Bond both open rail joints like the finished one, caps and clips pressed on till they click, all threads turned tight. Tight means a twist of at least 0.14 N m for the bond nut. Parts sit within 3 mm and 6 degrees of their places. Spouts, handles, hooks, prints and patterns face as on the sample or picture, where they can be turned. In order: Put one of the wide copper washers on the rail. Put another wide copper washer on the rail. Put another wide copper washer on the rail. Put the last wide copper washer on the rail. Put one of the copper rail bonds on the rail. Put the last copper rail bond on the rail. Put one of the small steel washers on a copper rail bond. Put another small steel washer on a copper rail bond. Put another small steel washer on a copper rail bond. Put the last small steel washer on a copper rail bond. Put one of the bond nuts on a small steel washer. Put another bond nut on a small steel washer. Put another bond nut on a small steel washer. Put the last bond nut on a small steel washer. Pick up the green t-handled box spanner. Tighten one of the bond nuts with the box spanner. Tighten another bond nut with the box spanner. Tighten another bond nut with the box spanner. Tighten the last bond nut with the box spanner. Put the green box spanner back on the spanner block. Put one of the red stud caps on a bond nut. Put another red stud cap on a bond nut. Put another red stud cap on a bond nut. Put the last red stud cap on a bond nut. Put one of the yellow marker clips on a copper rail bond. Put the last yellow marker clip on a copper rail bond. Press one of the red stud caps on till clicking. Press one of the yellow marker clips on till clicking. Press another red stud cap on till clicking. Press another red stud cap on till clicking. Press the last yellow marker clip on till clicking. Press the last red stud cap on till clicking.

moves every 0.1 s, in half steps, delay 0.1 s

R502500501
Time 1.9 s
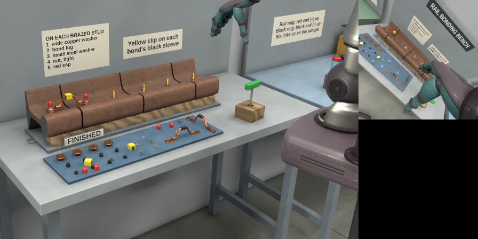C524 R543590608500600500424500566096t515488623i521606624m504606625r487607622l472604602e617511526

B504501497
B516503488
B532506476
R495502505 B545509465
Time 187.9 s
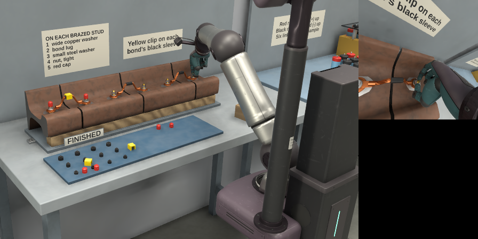C524 R524659708500600500487500599005t518532606i519560608m506543566r491541559l480539554e541595594

Rt500497500i499504500m500500506r500498503
Rm500500505r500499503l500500503
Rm500500504l500501503
Rr500500502l500500502
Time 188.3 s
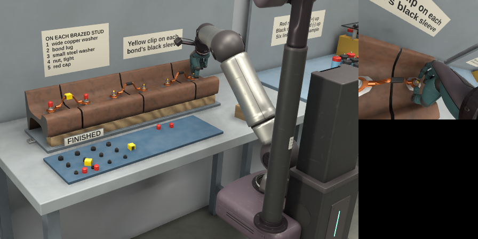C524 R524659708500600500487500599014t518526607i517567608m506543572r491539563l479538557e541595594

Rl500500501
Rr499500502
hold
Rr500501501
hold
R500492500e495498503
R500480500e495484503
R500462500e495466503
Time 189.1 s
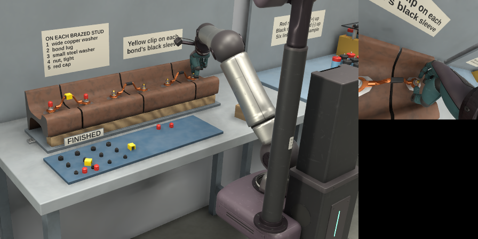C524 R524658708500600500487500599014t518526607i517567608m506543574r490540566l479539559e541595594

R502446499e498452501
R502432499e500446500
R502434499e502446501
R502438499e501448502
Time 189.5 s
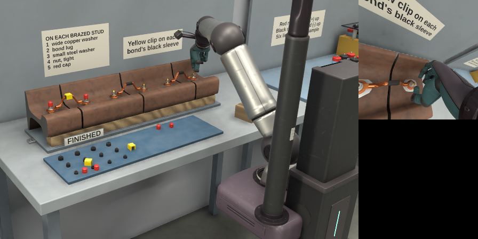C524 R524651708500600500487500599014t518526607i517567608m506543574r490540566l479539559e541588594

R502446499e499450502
R502446499e499450502
R501446498e499450502
R501448498e499450502
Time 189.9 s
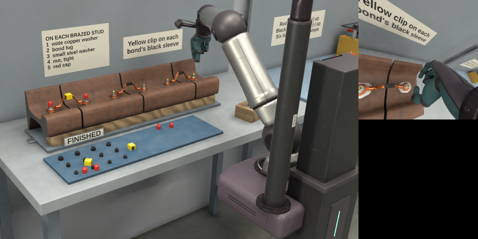C524 R524641708500600500487500599014t518526607i517567608m506543574r490540566l479539559e541579594

R502450499e499450504
R502448499e499450504
R502450499e497450503
R502450499e497450503
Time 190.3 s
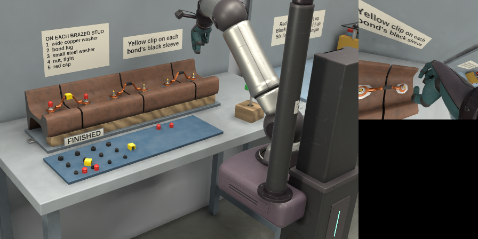C524 R524632708500600500487500599014t518526607i517567608m506543574r490540566l479539559e541570594

R502460499e497450503
R501472498e497464503
hold
hold
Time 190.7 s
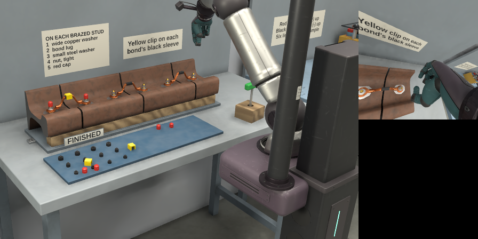C524 R524625708500600500487500599014t518526607i517567608m506543574r490540566l479539559e541562594

hold
hold
Rt500500501i500502502m500500501
Rt500493510i499510512m499502514
Rt501479517i501525517m498516536
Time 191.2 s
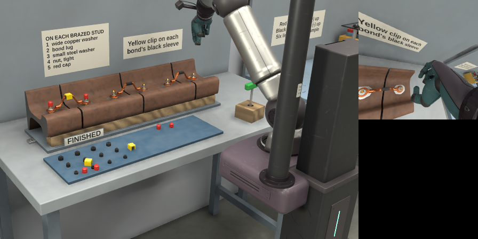C524 R524625708500600500487500599015t518526608i517568610m506543575r490540566l479539559e541561594

Rt501469515i505532513m499547547
Rt500471506m501558535
Rt497483500i505509500m502540514
Rt497491498i503505499m501523501
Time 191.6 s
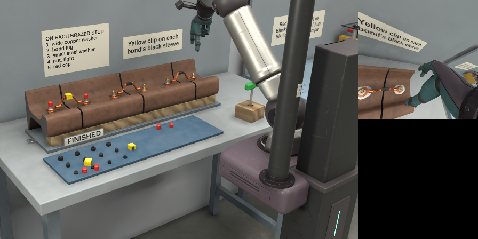C524 R524625708500600500487500599089t518494624i522602625m505593626r490540566l479539559e541561594

hold
hold
hold
hold
R518496486500494500500t499514502i500491501m500490500
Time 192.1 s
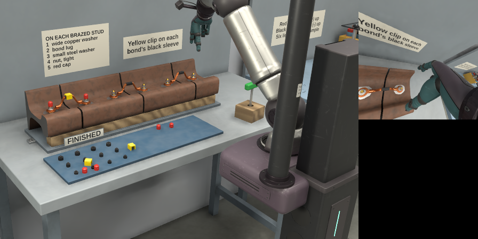C524 R524625708500600500487500599096t516488623i524604625m506607625r490540566l479539559e541561594

R539494473500488500500t500517502i500488501m500488500
R569496453500478500500i500491500m500488500
R591502436499470502500t500510500m500488500
R608510424500462500500t500509500i500494499m500488500
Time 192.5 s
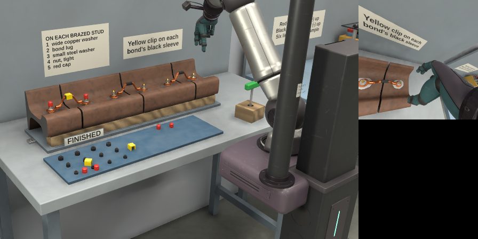C524 R531625703500600500479500598074t516504625i523592626m506594625r490540566l479539559e545557591

R614516418500460500500t500511500i500491500m500488500
R616520414500458500500t500510500i500490500m500488500
R616522414500458500500t500509500i500490500m500489500
R616524414500458500500i500490500m500495500
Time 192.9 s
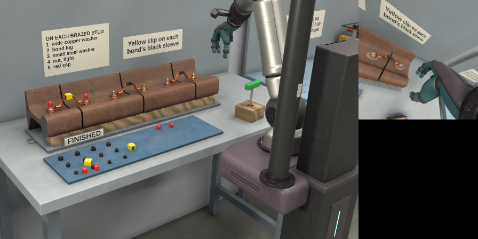C524 R550628690500600500458500591049t515516625i524582626m506578625r490540566l479539559e562548584

R615526416500458500500t500502500i500495500m500497500
R610528419500460500500t500500499i500498499m500498499
R602532425500462500500t500506498i500497499m500496499r500500499l500501499
R578534443500470500500t500501500i500498500m501499500r499500500l500501500
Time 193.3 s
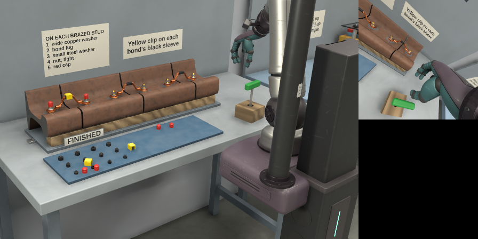C524 R568632676500600500438500578039t515520624i523575625m506573625r490540566l479539559e574545578

R552536463500480500500l500500501e506502514
R526526480r500500501
Rm500501500
R503504497498498499500
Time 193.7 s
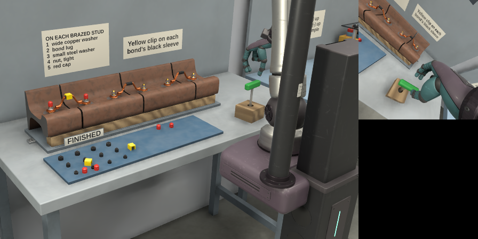C524 R577637670500600500429499571037t515521625i523573626m507572625r490540566l478539560e576545579

hold
hold
R502500499
hold
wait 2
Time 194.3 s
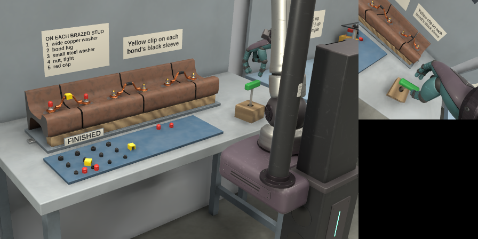C524 R577638670500600499429500570038t515521625i523573626m507573625r490540566l478539560e576545580

hold
R501516498
R501532498502500501500
R502548499
R502552499
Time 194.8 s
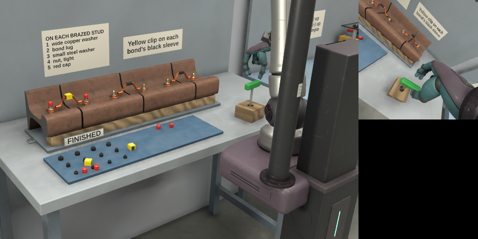C524 R577641670500600500429500570038t515521625i523573626m507573625r490540566l478539560e576545581

R502546499
R501536498
R501520498
hold
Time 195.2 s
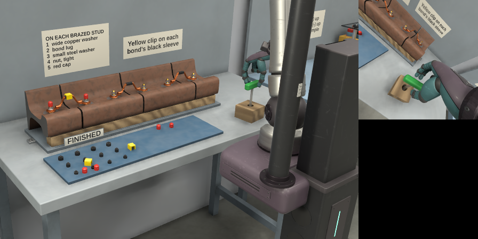C524 R577649670500600500429500570038t515521625i523573626m507573625r490540566l478539560e576546585

R501502498
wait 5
R501498498
hold
hold
Rt500513500i500487500m500488500
hold
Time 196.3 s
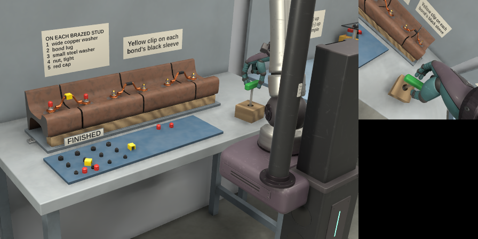C524 R577649670500600500429500570038t515521625i523573626m507573625r490540566l478539560e576547586

Rt500509500i500491500m500489500
Rt501510497i499495498m499496498r500500499l501500499
Rt502522492i498490496m499492496r500500497l501500497
Rt503533485i498484494m499487493
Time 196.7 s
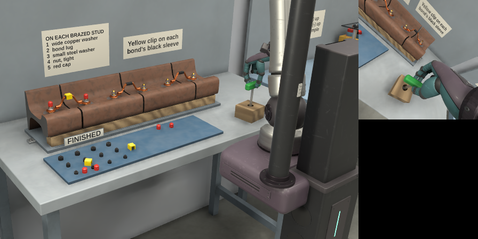C524 R577649670500600500429500570017t515530625i524562626m506562626r490540566l479539560e576547586

Ri498483493m499486493r500500497l501500497
Rt504532485i497482493m499485492r500500497l501500497
R501498498i497482493m499484492r500500497
Rt504531485m500485493r500500497l500500498
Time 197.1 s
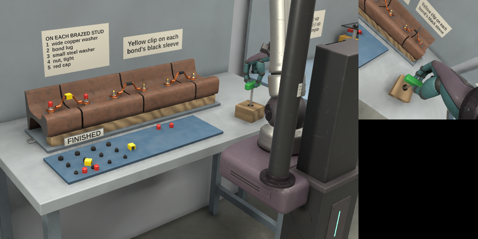C524 R577649670500600500429500570014t515533624i523562625m505562625r490540562l479539556e576547586

Rt503530486i498483493m500486493r500500497l500500498
hold
Rt503528488i498484494m500487494r500501498l500501498
R501490498e498492499
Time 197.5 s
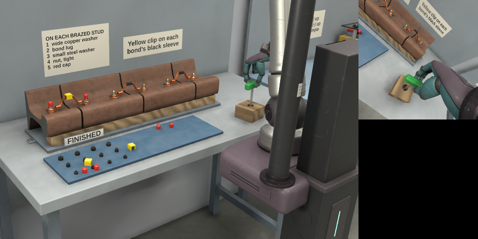C524 R577649670500600500429500570014t515533624i523562625m506562625r491540559l479539553e576547586

R501474498e498478499
R501456498t503527488i497485494r499501499l500501499e499460498
R501440498t503527489i497486495e500448494
R501434498t503526489m498487494r499501499l500501499e500444494
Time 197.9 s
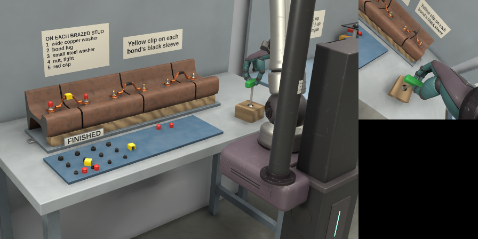C524 R577646670500600500429500570014t515533624i525562625m507563625r490541557l479540552e576544585

R501434498r500501499l500501499e500444494
R501440498e501446498
R501444498e500446500
R502446499e500446500
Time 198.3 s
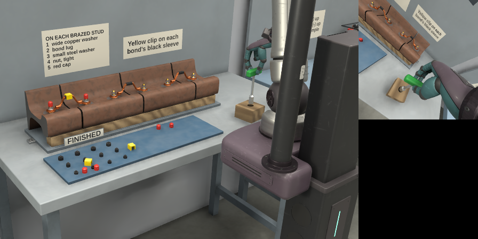C524 R577635670500600500429500570014t515533624i524562625m506563625r490542556l478542551e576534584

R502446499e499446502
R502452499e499448504
R500462500e500452508
hold
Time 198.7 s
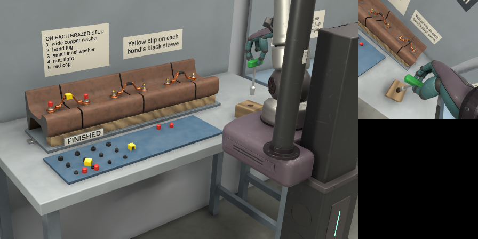C524 R577627670500600500429500570014t515533624i524562625m506562625r490542556l478542551e576525585

hold
hold
hold
R483488510500494500500
